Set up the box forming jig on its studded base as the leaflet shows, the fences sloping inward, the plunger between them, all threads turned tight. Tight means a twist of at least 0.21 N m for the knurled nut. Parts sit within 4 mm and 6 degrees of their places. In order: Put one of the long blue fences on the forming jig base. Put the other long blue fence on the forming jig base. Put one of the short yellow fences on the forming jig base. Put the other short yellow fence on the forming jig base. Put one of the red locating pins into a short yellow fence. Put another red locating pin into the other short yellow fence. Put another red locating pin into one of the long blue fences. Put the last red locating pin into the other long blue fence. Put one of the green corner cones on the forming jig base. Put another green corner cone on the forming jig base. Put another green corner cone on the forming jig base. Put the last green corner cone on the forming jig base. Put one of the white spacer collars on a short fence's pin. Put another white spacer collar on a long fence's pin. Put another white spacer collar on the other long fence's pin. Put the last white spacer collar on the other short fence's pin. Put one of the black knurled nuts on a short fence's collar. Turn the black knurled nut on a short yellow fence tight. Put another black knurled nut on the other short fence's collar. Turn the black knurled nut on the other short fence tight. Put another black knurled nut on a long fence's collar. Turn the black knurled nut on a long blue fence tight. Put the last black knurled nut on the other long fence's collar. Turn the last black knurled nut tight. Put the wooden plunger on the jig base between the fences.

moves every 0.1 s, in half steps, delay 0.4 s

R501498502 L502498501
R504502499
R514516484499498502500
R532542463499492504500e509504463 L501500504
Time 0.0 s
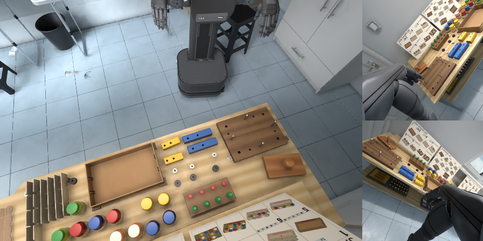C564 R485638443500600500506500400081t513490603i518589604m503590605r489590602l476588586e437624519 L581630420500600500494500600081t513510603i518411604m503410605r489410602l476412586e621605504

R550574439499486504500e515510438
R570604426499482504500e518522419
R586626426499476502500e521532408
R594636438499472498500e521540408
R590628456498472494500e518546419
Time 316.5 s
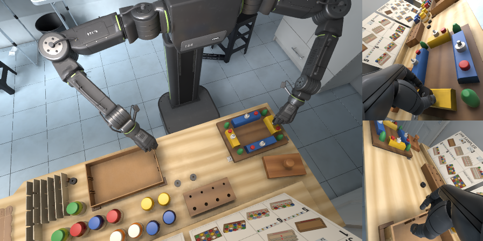C564 R469693318500600500585500447019t513517604i513562606m505536562r492534556l482533550e401617375 L614702350500600500557500582009t522474603i512442604m505462553r492464547l482465543e647620428

L499498498499514498500e498500494
L499498498498514499500
L499498498498514501500
L500500500500496500500
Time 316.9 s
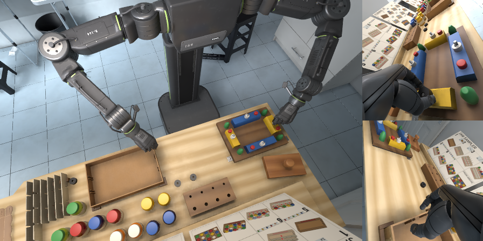C564 R469693318500600500585500447019t513517604i513562606m505536562r492534556l482533550e401617375 L614702350500600500563500578009t521474603i512443604m505462553r492464547l482465543e647620427

hold
L500498500
hold
hold
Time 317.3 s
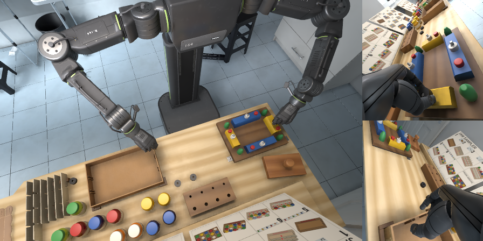C564 R469693318500600500585500447019t513517604i513562606m505536562r492534556l482533550e401616375 L614702350500600500567500574008t521474603i512443604m505462553r492464547l482465543e647621427

L500500500500500500500
hold
hold
hold
Lt493474488i506533485
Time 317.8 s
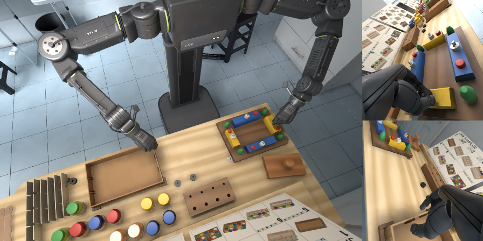C564 R469693318500600500585500447019t513517604i513562606m505536562r492534556l482533550e401616375 L614702350500600500564500577009t520474603i512443604m505462553r492464547l482465543e647620427

Lt497494498i501508498
Lt500501500i500499500
L501500502t499500500i500498500
Lt499500500i500498500
Lt498501500i500498500
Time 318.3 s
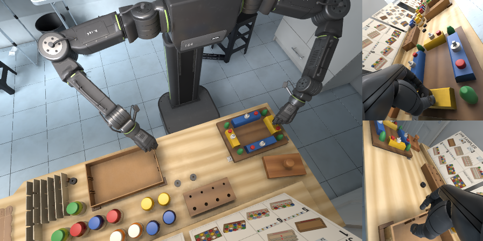C564 R469693318500600500585500447019t513517604i513562606m505536562r492534556l482533550e401616375 L614702350500600500563500577009t520474603i512443604m505462553r492464547l482465543e647620427

Lt496508500i500493500m500501502r500500501l500500501
Lt493512500i500492500m500500505r500503503l500501503
Lt493510501i500495501m500501506r500502505
Lt495504501i500499501m500500505r500501503l501502504
Li501502500m500500504r500500502l500500503
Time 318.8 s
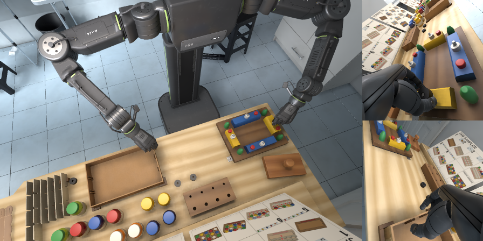C564 R469693318500600500585500447019t513517604i513562606m505536562r492534556l482533550e401616375 L614703350500600500564500577014t521477604i512440605m505462553r492464547l482465543e647620427

Lm500500503r500500502
Ll500500501
Lr500500502l500500501
Lr500500502
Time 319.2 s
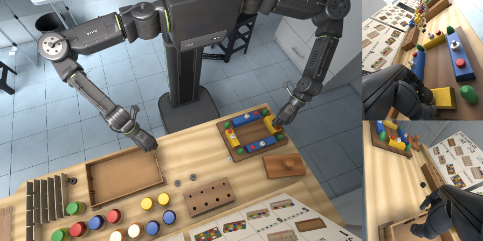C564 R469693318500600500585500447019t513517604i513562606m505536562r492534556l482533550e401616375 L614703350500600500564500577028t514488604i512433605m505463559r492466551l482466546e647620427

hold
R506500498500502500500t500497500i499503500 L501494502l501501501
R523506486500506500500t500496500i499504500 L501478502500502500500r500500501
R546514471500512500500 L509464504
R571520455500516500500 L532460510500502500500
R589524444498522501500 L561464519
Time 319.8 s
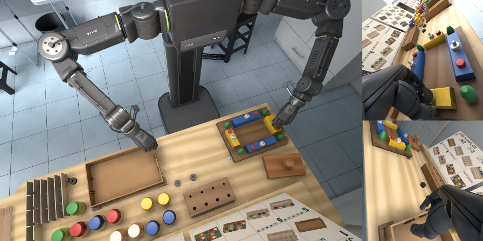C564 R469693318500600500585500447019t513517604i513562606m505536562r492534556l482533550e401616375 L614703350500600500564500577026t513488605i513435605m505463562r492466555l482466549e647620427

R601528436498524501500 L588474529
R607530435498526499500 L604484535
R608530432498526499500 L611490537
R607530433498526499500 L611492539
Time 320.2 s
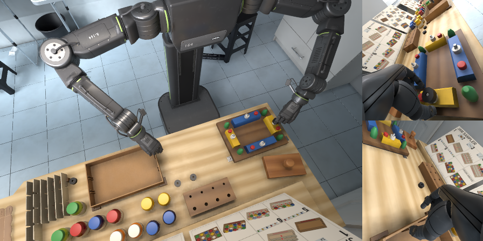C564 R476695313500600500581500442025t512514604i512566606m505536562r492534556l482533550e405617367 L616698350500600500565500576026t513488605i513435605m505463562r492467555l482467550e647619430

R603530434498526499500 L611492539
R594528440498524499500e599536443 L609492538e502496508
R577522453498520499500 L604494535
R555514465498514501500 L592492530
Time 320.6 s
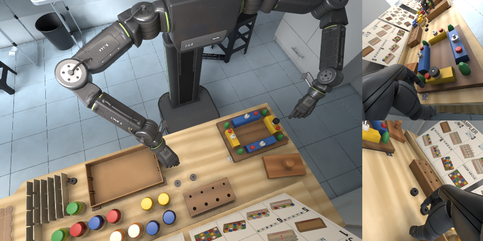C564 R494701301500600501572501430025t512513604i512566606m505536562r492534556l482533550e420622349 L633694355500600500565500576026t513488605i513435605m505463562r492467555l482467550e648619438

R530506482498508501500 L575494526
R513502493 L555494519
L530496513
hold
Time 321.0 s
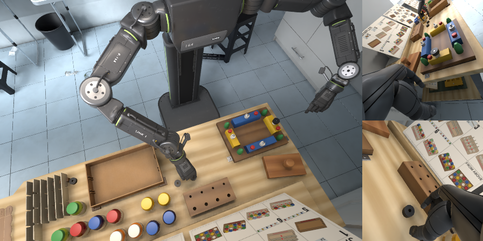C564 R511706290500600501561500421025t512513604i512566606m505536562r492534556l482533550e437628339 L653693362500600500565500576026t513488605i513435605m505463562r492467555l482467550e648619441

hold
hold
hold
hold
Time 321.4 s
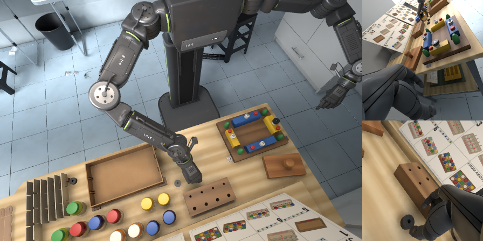C564 R516707288500600500558500419025t512513604i512566606m505536562r492534556l482533550e441630337 L664693366500600500565500576026t513488605i513435605m505463562r492467555l482467550e648619440

R496498501
R494498500 L496498499
hold
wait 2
R498514501
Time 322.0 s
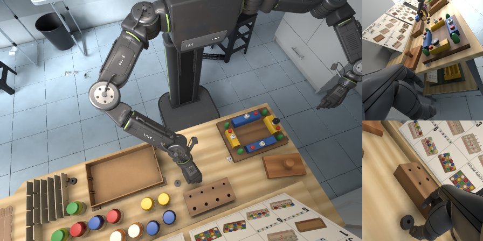C564 R516707288500600500558500419025t512513604i512566606m505536562r492534556l482533550e441630337 L665693366500600500565500576026t513488605i513435605m505463562r492467555l482467550e648619440

R499528502
R499544502
R499548502
R499544502
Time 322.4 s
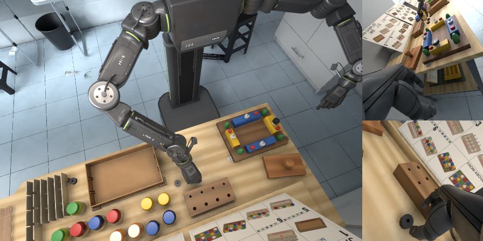C564 R515707288500600500558500419025t512513604i512566606m505536562r492534556l482533550e441629337 L664693365500600500565500576026t513488605i513435605m505463562r492467555l482467550e648619440

R499534502
hold
hold
hold
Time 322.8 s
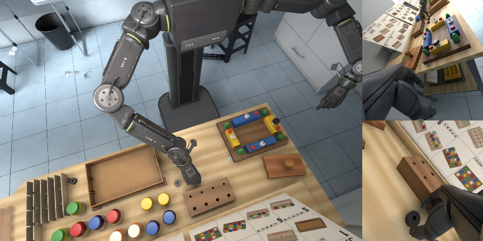C564 R515715288500600500558500419025t512513604i512566606m505536562r492534556l482533550e443633337 L664693365500600500565500576026t513488605i513435605m505463562r492467555l482467550e648619440

R496500501
hold
Rt500504500i500496500
R499500502t500506500i500494500
Ri500493500
Rt500505500i500493499
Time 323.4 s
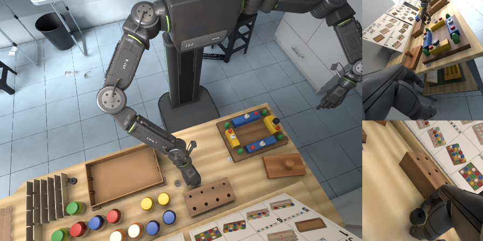C564 R515718288500600500558500419025t512513604i512566606m505536562r492534556l482533550e444636338 L664693365500600500565500576026t513488605i513435605m505463562r492467555l482467550e648619440

Rt500504500i500492499
Rt500501500i500495500
Rt500506499i501493499r500500499
Rt501513496i502487496m500500498r500500497l500500498
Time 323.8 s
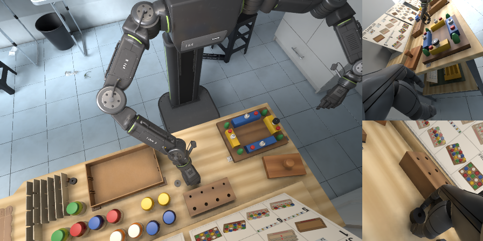C564 R515718288500600500558500419018t513518604i512561606m505536562r492534556l482533550e444636338 L664693365500600500565500576026t513488605i513435605m505463562r492467555l482467550e648619440

Rt502519495i503482494m500500497l501500498
R498496501
R498492501t501513497i502488497m500500497r500500498l501501498
R501482502t501508498i501492498r500500498
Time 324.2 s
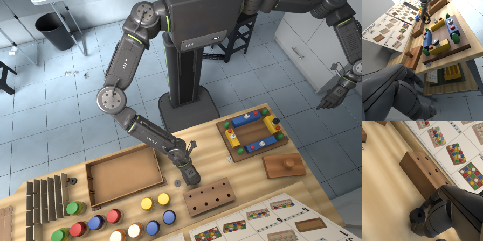C564 R515718288500600500558500419015t512520605i513557606m505536562r492534555l482533550e444636338 L664693365500600500565500576026t513488605i513435605m505463562r492467555l482467550e648619440

R504472507500498500500m500500497r500500498l500500498
R520462522500490500500r500500498l500500498e497476495
R539456539500482500500m500500497r500500498e506474490
R561456559500470500500e512474489
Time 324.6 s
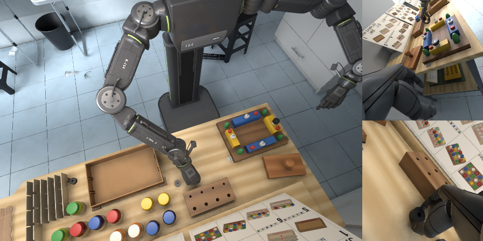C564 R515718288500600500558500419013t513521604i513557605m505536558r492534552l483533547e444636338 L664693365500600500565500576026t513488605i513435605m505463562r492467555l482467550e648619440

R574456572500460500500t501510498i501491498r500501498l500501499e525474483
R582458578500458500500t501511497i501489497m500501499l500501499
R583462580502458499500t501513497i501487497l500501499
R583464582502460499500t501515496i502486496m500501499r500501499l500501499
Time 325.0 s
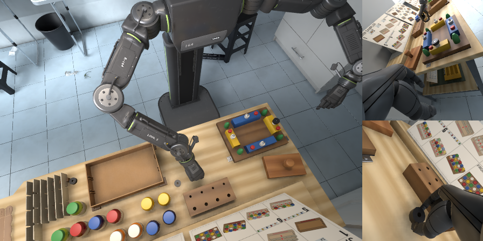C564 R520711292500600500564500423014t513520604i513557605m505537555r492533550l482534545e443633337 L664693365500600500565500576026t513488605i513435605m505463562r492467555l482467550e648619440

R583464582502462499500t502516496i503484495
R584464584499462498500t501514497i502486496e559482482
R583464582499460498500t501512497i502488497r500501499
R581468580502456499500t501508498i501492498
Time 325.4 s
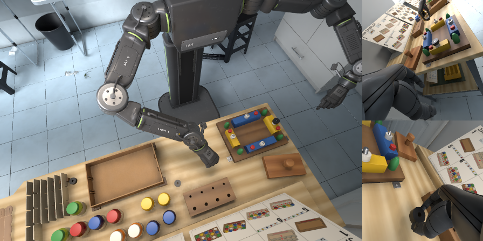C564 R534704305500600500581500441014t513521604i512557605m505537554r492534548l482535544e448629334 L664693365500600500565500576026t513488605i513435605m505463562r492467555l482467550e648619440

R577474575502456499500
R564488562500464500500
R548500548500476500500t500510498i501490498
R526504528t500508498i501492498
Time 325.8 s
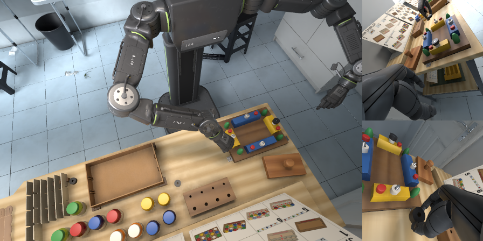C564 R550698320500600499593500463014t513521604i513556605m505538553r492536547l482535543e457625331 L664693365500600500565500576026t513488605i513435605m505463562r492467555l482467550e648619440

R510502514
hold
Rr499500500
hold
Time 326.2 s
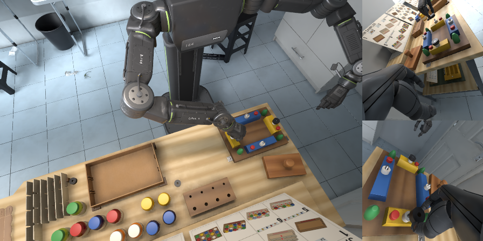C564 R561696330499600500598501483014t513521604i512557606m505538553r492536547l482535543e468623329 L664693365500600500565500576026t513488605i513435605m505463562r492467555l482467550e648619440

hold
R498502499499500498500
R499504496501500498500
R499508496
R498510499
R498510501
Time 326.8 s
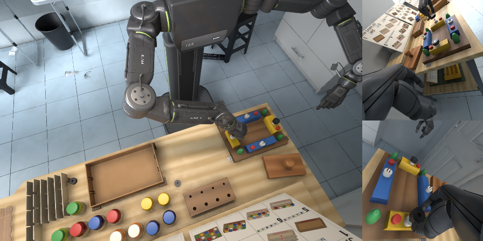C564 R562696331500600500599500483014t513520604i512557605m505538553r491536547l482535543e470624329 L664693365500600500565500576026t513488605i513435605m505463562r492467555l482467550e648619440

R499508502
R499506502
R499506502
R498506501
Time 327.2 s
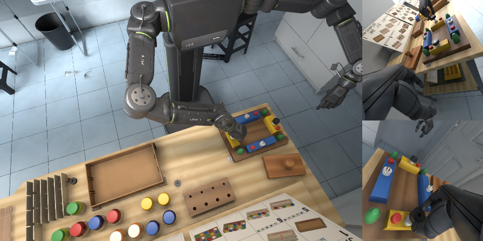C564 R562698331500600501599500483014t513520604i512557605m505538553r491536547l482535543e470625330 L664693365500600500565500576026t513488605i513435605m505463562r492467555l482467550e648619440

R498506501
R498506501
R497506503
hold
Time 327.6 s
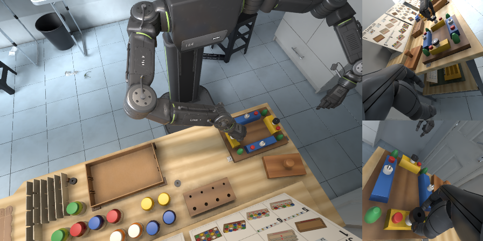C564 R562700331501600500599500483014t513520604i512556605m505538553r491536547l482535543e470626330 L664693365500600500565500576026t513488605i513435605m505463562r492467555l482467550e648619440

hold
Rt501510498i501491498
Rt502511498i502489497
Rt502513497i502487496
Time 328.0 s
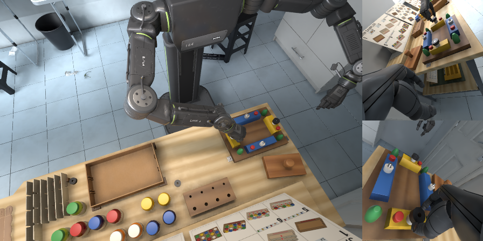C564 R562701331501600501599500483014t512520604i512557605m505538553r491536547l482535543e470627330 L664693365500600500565500576026t513488605i513435605m505463562r492467555l482467550e648619440

Rt501510498i502490498
Rt500503499i500497499
Rt500499500i500501500
Rt500498500i500501500
Rt500498500i500502500
R498500501i500501500
hold
R499500504498500501500i500501500m500500501r500499501l500499501
R499502511m500499505r501498503l500500502
R501502529m500500505r500499505l500499503e506506500
R499502546m500500505e502510501
R474500544m500500502r500500503
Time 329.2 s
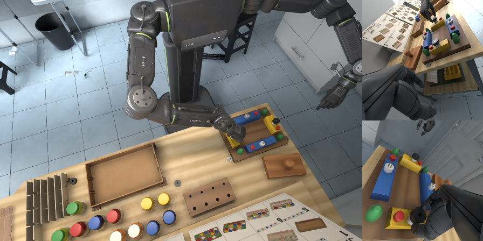C564 R562701331500600500599500483018t512518604i512559605m505538553r491536547l482535543e470627330 L664693365500600500565500576026t513488605i513435605m505463562r492467555l482467550e648619440

R451498527m500500502r500499502l501498503
R468500498m500500502r500499502
R504500474r500500502 L496496501
R517500454m500500502l500500501
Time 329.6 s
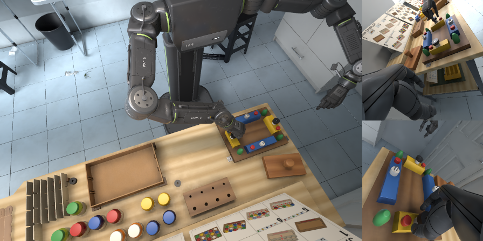C564 R562702336500600500599500483018t512518604i512561605m505537559r491534552l481534546e471628330 L664693365500600500565500576026t513488605i513435605m505463562r492467555l482467550e648619440

R504498445l500500501
R473498445i498502500r500500501
R459500455i498496499m500500501
R516500467i500493499e534488497
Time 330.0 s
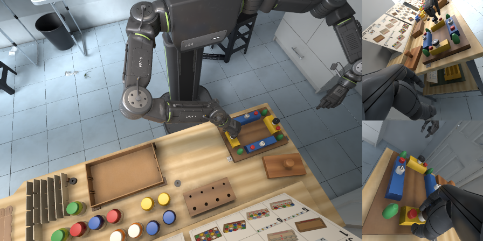C564 R559702336500600500599500484017t512518604i514558605m505537561r491533554l482532549e466628330 L664692366500600500565500576026t513488605i513435605m505463562r492467555l482467550e648619440

R581498477e593496499
R573496502e574498499
R522498527i500500501
R487498545
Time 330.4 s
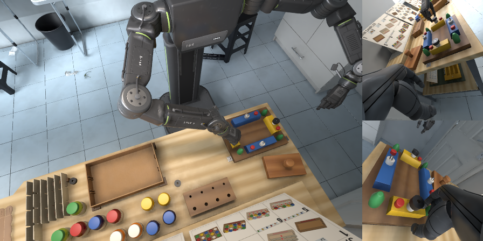C564 R556702327500600500599500483020t512518604i512563605m505537562r492534555l482532550e465625330 L664692365500600500565500576026t513488605i513435605m505463562r492467555l482467550e648619440

R491498554t503500501
R520498553t506500501
R534498545t509504501i500499499
R482500536t510509500
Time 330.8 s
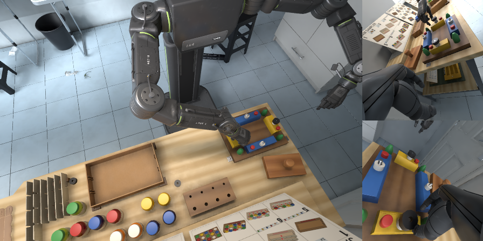C564 R566702327500600500599500483018t508518604i512561606m505537562r492534555l482532550e475625330 L665693365500600500565500576026t513488605i513435605m505463562r492467555l482467550e648619440

R420500525t506511500
R426500503t500503499
R476498477t497500500e487484497
R508498459e521476494
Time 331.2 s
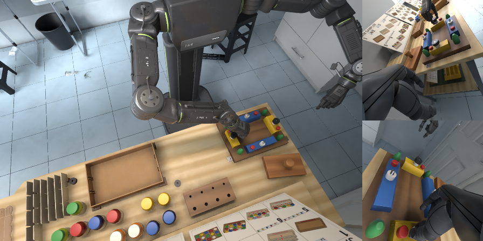C564 R568701336500600500599500483023t513513605i513560605m505537562r492534555l482532550e476628330 L664692366500600500565500576026t513488605i513435605m505463562r492467555l482467550e648619440

R504498445t498499500e515472494
R474500447i498500500
R460500457i498496500
R514500467i499493500
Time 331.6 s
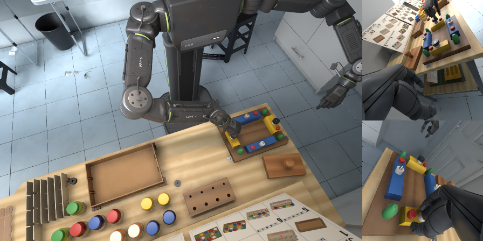C564 R559702336501600500599499484017t514519605i514560605m505537562r492534555l482532550e467628330 L664692366500600500565500576026t513488605i513435605m505463562r492467555l482467550e648619440

R579498477
R572498500i501498500
R522498527i501500500
R487496547
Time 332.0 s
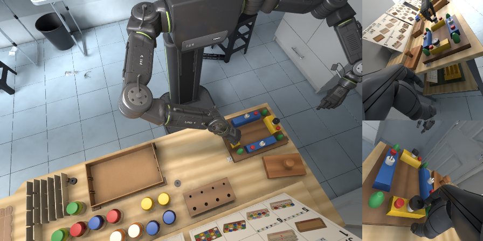C564 R556702327500600500599500483019t513518604i512563606m505537562r492534555l482532550e466624330 L664692365500600500565500576026t513488605i513435605m505463562r492467555l482467550e648619440

R491496554e494512502
R520498553t507500501e526512504
R536498544t509503501
R482500536t509508500
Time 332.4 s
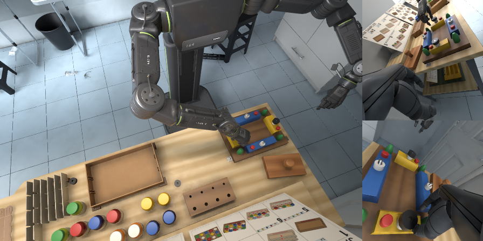C564 R565702327500600500599500483017t508519604i513560606m505537562r492534555l482532550e475625330 L665693365500600500565500576026t513488605i513435605m505463562r492467555l482467550e648619440

R420500525t505510499
R424500503t500503499
R476498477t498500500
R508498459t497499500
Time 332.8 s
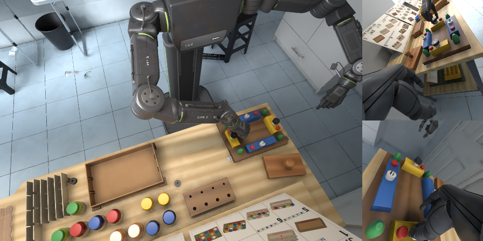C564 R568701336500600500599500483023t513513605i513560606m505537562r492534555l482532550e476627330 L664692366500600500565500576026t513488605i513435605m505463562r492467555l482467550e648619440

R504498445
R476500446e489474497
R460500457i498496499
R514498467i498493499
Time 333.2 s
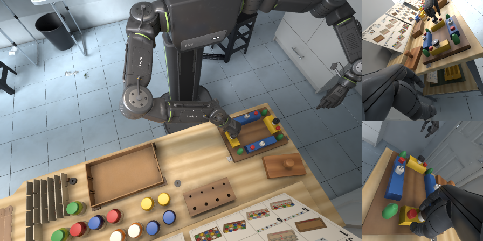C564 R559702336501600500599499484017t514519604i514560606m505537562r492534555l482532550e467627330 L664692366500600500565500576026t513488605i513435605m505463562r492467555l482467550e648619440

R577498478i499493499
R573496502i500498500
R522498527i501500500
R489498544
